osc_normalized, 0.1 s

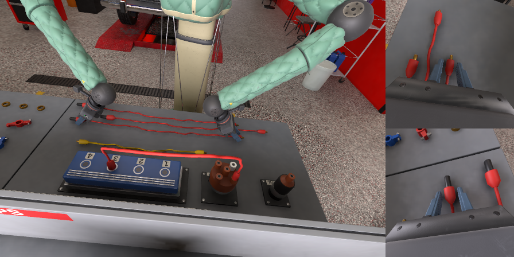R 754 -274 17, 15 -65 -74, -97 -23 0, 37. L 593 419 17, -15 65 -74, 98 22 0, 31. Base. Camera 1222 322 642, -68 -13 -72, -28 96 10

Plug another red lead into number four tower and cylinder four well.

[-0.008, 0.000, -0.001, -0.003, 0.003, -0.001, 1.00, -0.003, 0.000, 0.000, 0.000, 0.000, 0.000, 0.99, 0.000, 0.000, 0.000]
